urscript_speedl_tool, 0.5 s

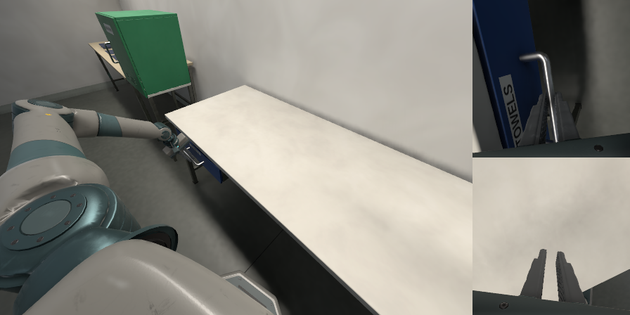R 592 368 107, 0 100 0, 6 0 -100, 18. L -268 671 640, 28 93 25, -69 37 -62, 14. Base. Head 32 46. Camera 1370, 0 72 69, 100 0 0

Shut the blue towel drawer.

speedl(in_tool([0.000, 0.000, 0.000, 0.00, 0.00, 0.00]), a=5) # right
rq_move(220) # right
speedl(in_tool([0.000, 0.000, 0.000, 0.00, 0.00, 0.00]), a=5) # left
rq_move(238) # left
set_base([0.000, 0.000, 0.002])
set_head([0.00, 0.00])
